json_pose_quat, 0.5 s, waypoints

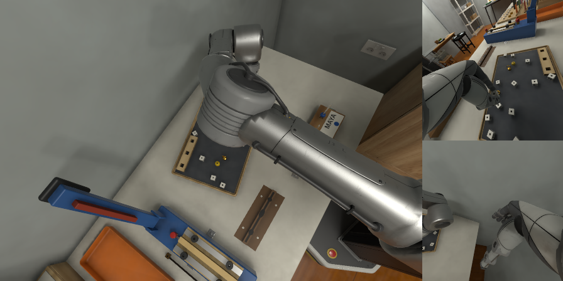R 624 -41 461, 0 0 -100, 100 0 0, 104, tips 9 -10 133, 25 112 135, 7 113 135, -11 113 131. L 591 212 105, 9 12 -99, 87 -49 1, 4, tips 16 -35 135, 17 -63 136, 7 -48 69, -11 -46 62. Camera 331 442 778, 34 -12 -93, -63 -77 -13
{"right": {"position": [0.624, -0.041, 0.461], "rotation": [0.001, -0.707, -0.707, 0.001], "gripper": 0.104, "thumb": [0.009, -0.010, 0.133], "index": [0.025, 0.112, 0.135], "middle": [0.007, 0.113, 0.135], "ring": [-0.011, 0.113, 0.131]}, "left": {"position": [0.591, 0.212, 0.105], "rotation": [0.031, -0.861, -0.503, -0.068], "gripper": 0.004, "thumb": [0.016, -0.035, 0.135], "index": [0.017, -0.063, 0.136], "middle": [0.007, -0.048, 0.069], "ring": [-0.011, -0.046, 0.062]}}

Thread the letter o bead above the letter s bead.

{"right": {"rotation": [0.000, -0.707, -0.707, 0.001]}, "left": {"position": [0.484, 0.185, 0.137], "rotation": [0.041, -0.778, -0.624, -0.054], "gripper": 0.000, "thumb": [0.017, -0.044, 0.132], "index": [0.018, -0.054, 0.133], "middle": [0.007, -0.048, 0.070]}}
